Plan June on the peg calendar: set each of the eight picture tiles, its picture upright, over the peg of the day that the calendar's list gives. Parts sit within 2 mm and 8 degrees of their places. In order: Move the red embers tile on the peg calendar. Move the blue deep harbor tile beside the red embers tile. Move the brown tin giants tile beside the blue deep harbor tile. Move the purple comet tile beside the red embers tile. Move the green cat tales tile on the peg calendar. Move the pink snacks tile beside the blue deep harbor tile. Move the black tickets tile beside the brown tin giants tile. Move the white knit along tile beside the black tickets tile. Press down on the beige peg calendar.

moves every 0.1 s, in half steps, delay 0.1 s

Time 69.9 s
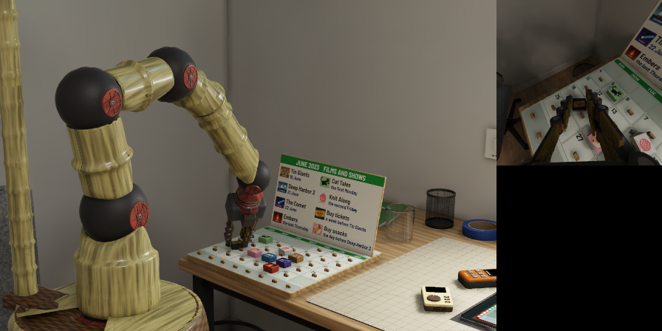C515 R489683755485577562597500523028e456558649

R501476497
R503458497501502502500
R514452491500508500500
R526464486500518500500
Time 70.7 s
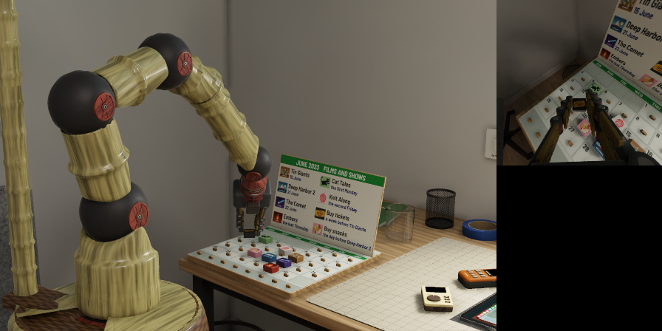C515 R499673752499577563600501501028e453551644

R562494476497540499500
R562494476497542499500
R562496476497542499500
R560498477497540499500
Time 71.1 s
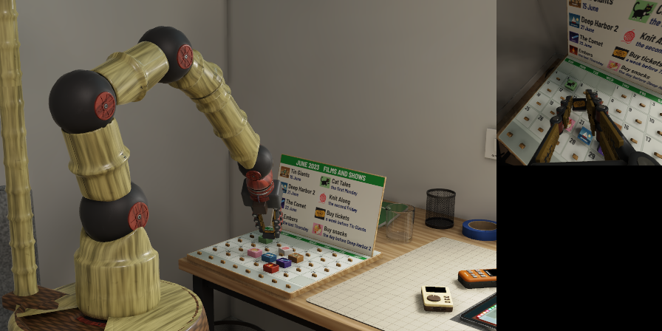C515 R512673747517578560596500472028e454548644

R562500478498540501500
R560504477498542501500
R560508477499542498500
R557514476503540497500
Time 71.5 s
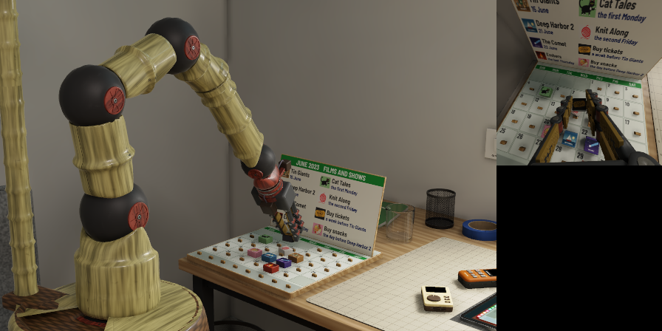C515 R524674743533579552584500446028e457544648

R550520479505534496500
R538520482505526496500
R520512491
R506502495501506497500
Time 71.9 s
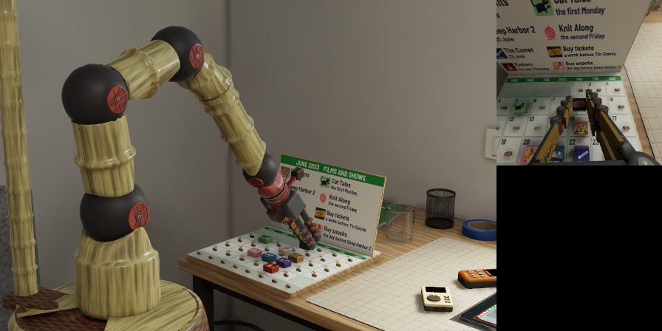C515 R534678740545577545571500429028e459548650

R499496498
hold
hold
hold
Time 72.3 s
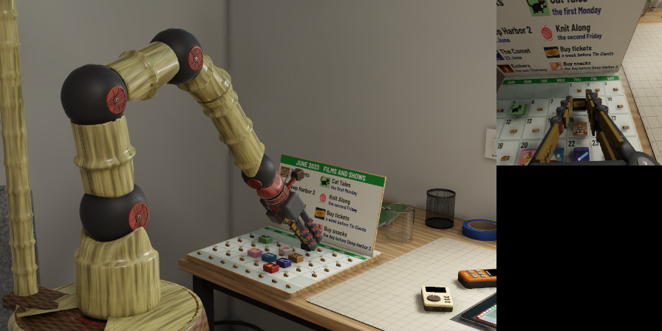C515 R534678740546577545570500428028e458549650

R501498497
R501498497
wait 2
R499504498498500501500
R498510496
R498514496
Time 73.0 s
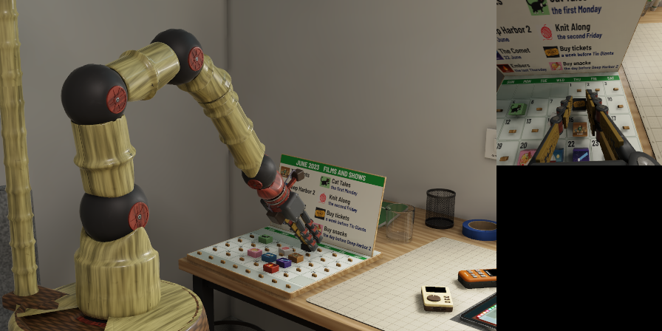C515 R534679740546577544570499428028e459550651

R498514496
R499510498
R501510497
R501512497
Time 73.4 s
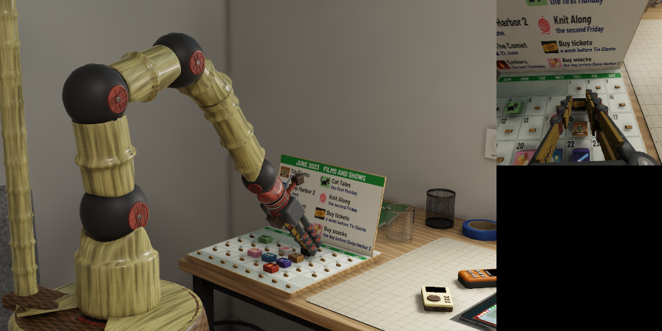C515 R534681739546577544570499428028e459552651

hold
hold
hold
R499500498500498500510
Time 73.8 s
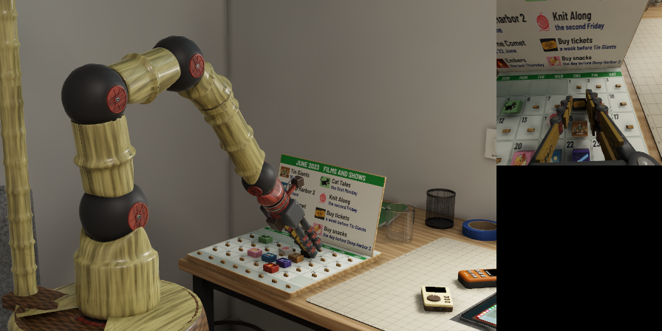C515 R534683739546577544570499428028e459553651

R499500498500498500508
hold
hold
hold
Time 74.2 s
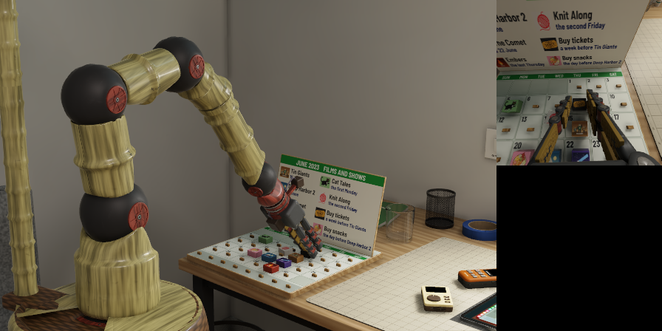C515 R534683739546577544570499429035e459553651

R501498497
hold
hold
R501478497
R499460498501502502500
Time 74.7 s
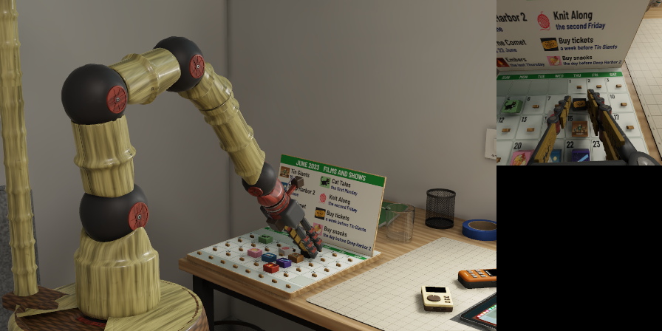C515 R534683739546577544570499429036e459553651

R489452505502508499500e494464507
R474466510500516500500
R457482517500526500500
R448498522500532500500
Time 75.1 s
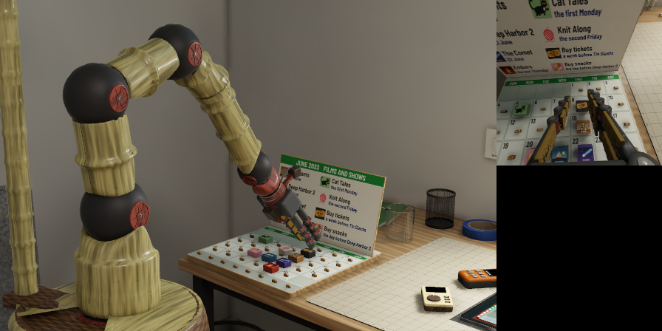C515 R532676741548577542566500425037e457546652

R449512519500530500500
R460514514500524500500
R478510506500514500500
hold
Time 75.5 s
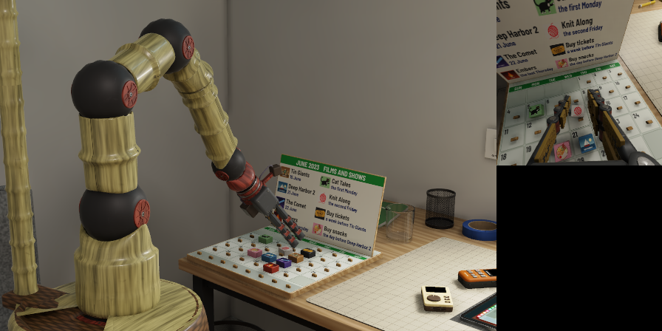C515 R522678745556577531550499413037e453546660

hold
hold
hold
hold
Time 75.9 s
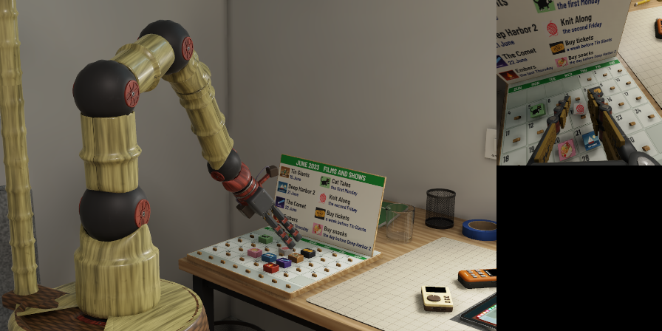C515 R521678745557577530548499412037e453546661

R498504496
R498512496
R500518496
R501518497500502500483
R501512497
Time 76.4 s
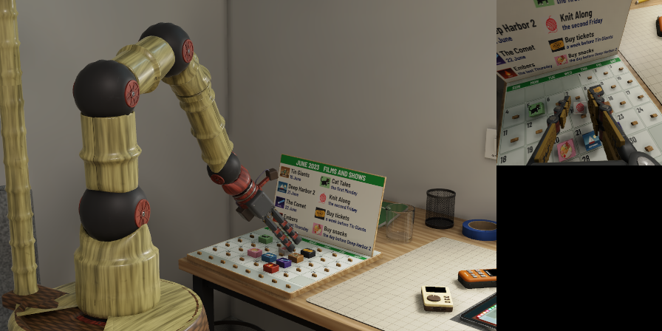C515 R521681745556577530548499412037e453548661

R500502500502500499500
R499498498
hold
hold
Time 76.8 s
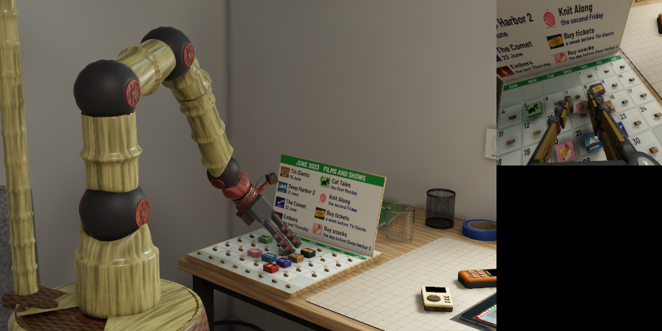C515 R521683745557577530547499412032e453550662

hold
hold
hold
R500478496
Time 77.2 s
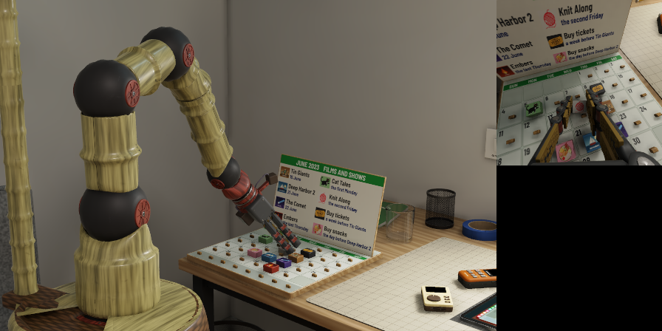C515 R521683745557577530547499412029e453550662

R502460495
R511454490500496500500
R521464484500492500500
R537476476500488500500
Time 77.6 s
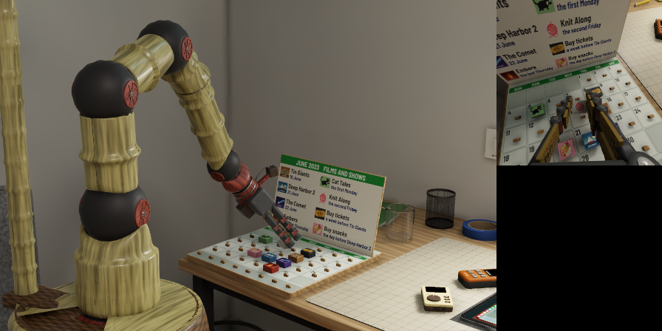C515 R522677744557576531548499412028e453546660

R549482468500484500500
R560492463500480500500
R563496460500478500500
R559506462500478500500
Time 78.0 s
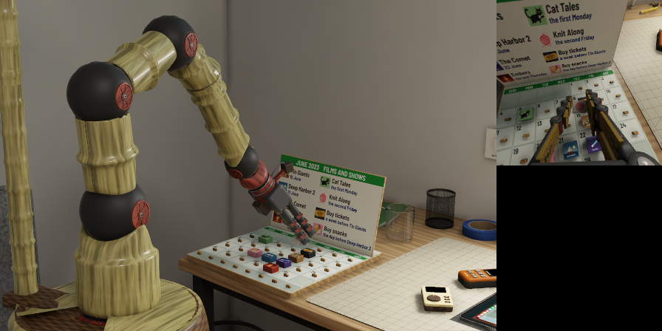C515 R531674739553577537558499418028e456544653

R553510467502482499500
R538518473502486499500
R527518481500490500500
R513512490
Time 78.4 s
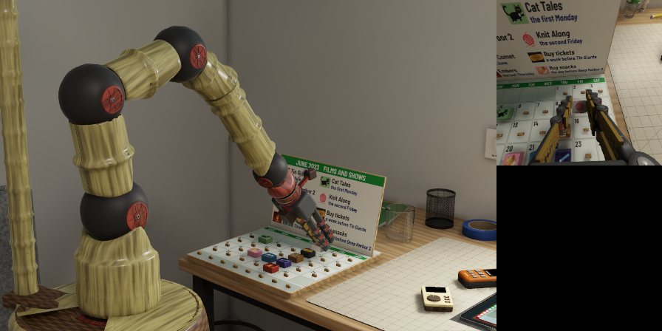C515 R542677732547577544568500427028e460549646

hold
hold
hold
hold
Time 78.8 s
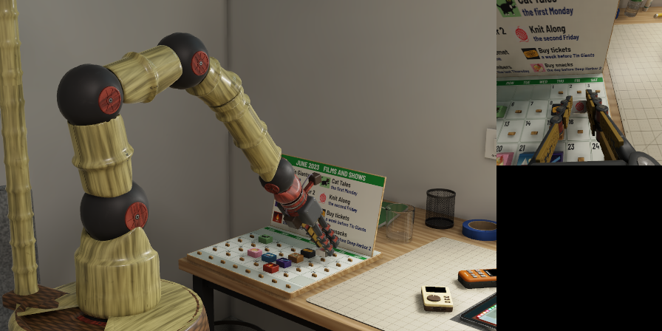C515 R544679731546577544570500428028e461551646

R499502498
R499508498
R498512496502500499500
R498514496
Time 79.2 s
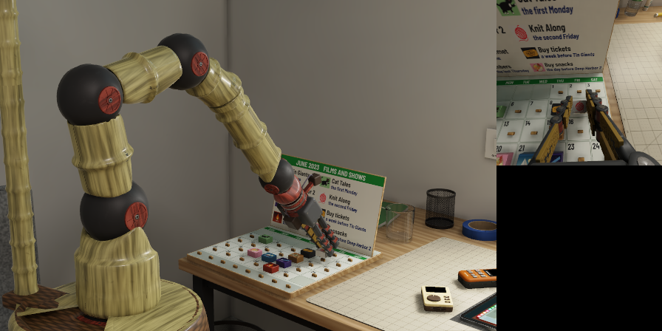C515 R544680731546577544570500428028e461552646

R499512498
R499510498
R499506498
hold
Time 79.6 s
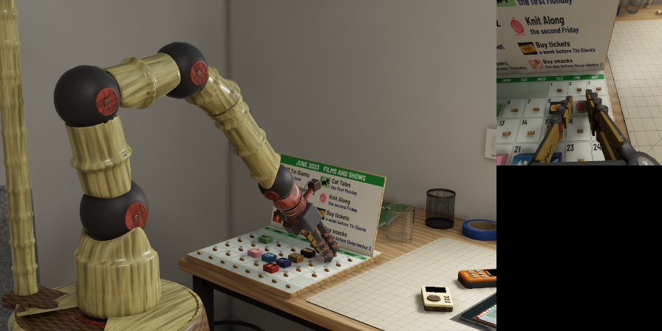C515 R543683731546577545570500428028e461556645

hold
R499500498500500500510
R499500498500500500508
hold
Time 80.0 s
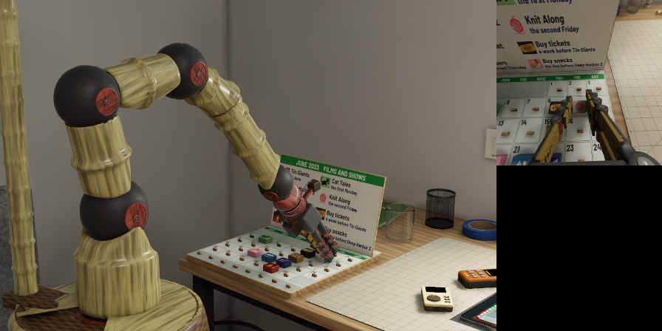C515 R543683731546577545570500428028e461556645

hold
hold
hold
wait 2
R501478497
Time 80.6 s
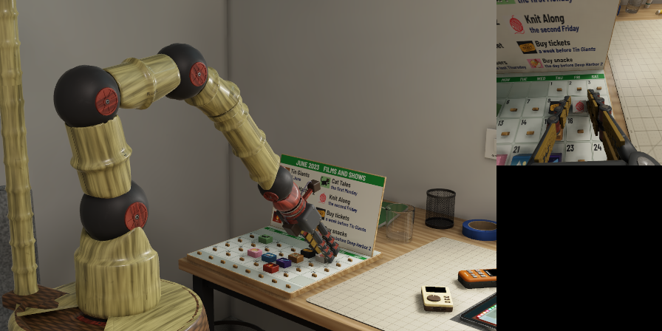C515 R543683731546577545570500428036e461556645

R498456496500500500523
R494432492
R485420483
R473412471
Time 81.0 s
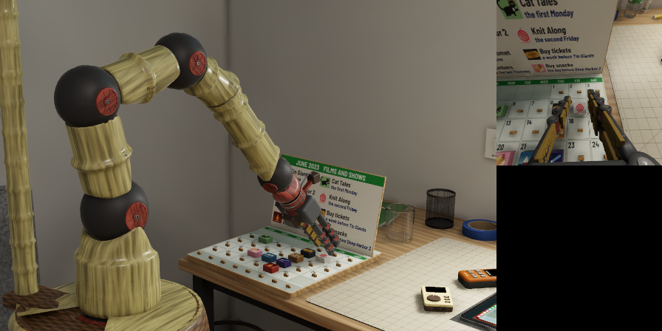C515 R543676731546576545570500428037e460549644

R461414459
R452420447
R446428441
R446442441
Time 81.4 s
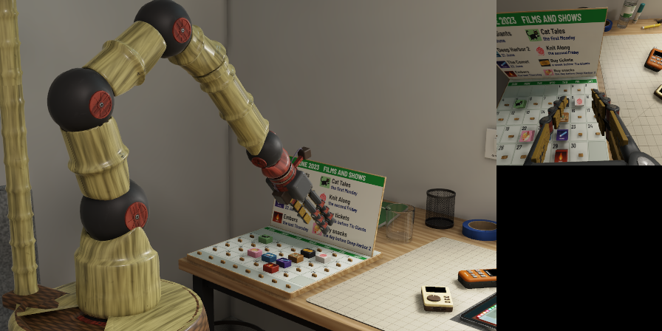C515 R536659723547576545570500428059e452533636

R449454447
R461470459
R474482472
R489492485
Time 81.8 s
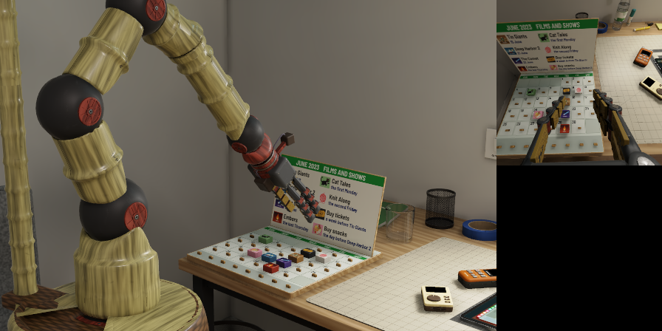C515 R526649713547576545570500428059e443523626

hold
hold
hold
hold
